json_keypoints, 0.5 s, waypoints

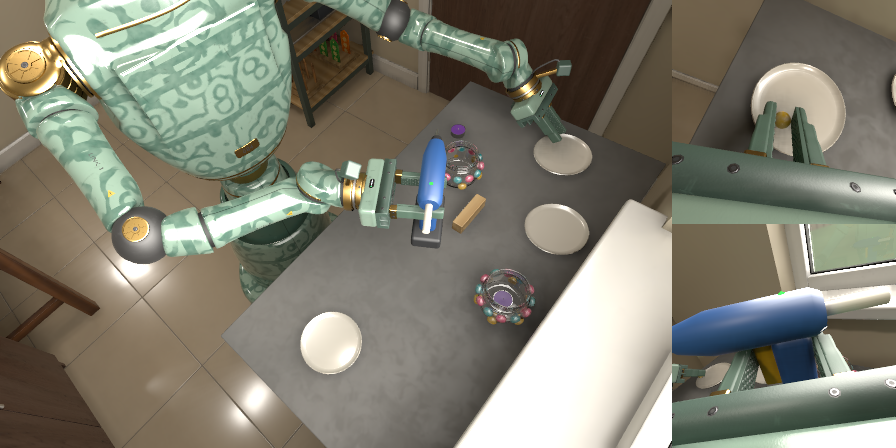R 569 176 1036, 73 69 0, 69 -73 0, 50. L 518 585 841, 66 24 -71, 36 -93 2, 18. Base. Camera 852 -113 1625, -50 19 -84, 57 81 -16
{"right": {"points": [481.5, 93.5, 1036.4, 544.7, 201.4, 1036.2, 592.9, 150.2, 1036.5]}, "left": {"points": [438.3, 556.1, 925.9, 524.8, 567.4, 841.4, 511.1, 602.4, 840.5]}, "base": [0.0, 0.0, 0.000]}

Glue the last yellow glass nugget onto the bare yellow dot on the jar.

{"right": {"points": [481.2, 93.3, 1036.9, 545.0, 200.6, 1037.0, 592.0, 150.7, 1037.1]}, "left": {"points": [414.7, 514.7, 1016.4, 514.7, 510.3, 947.9, 497.3, 534.4, 929.8]}}
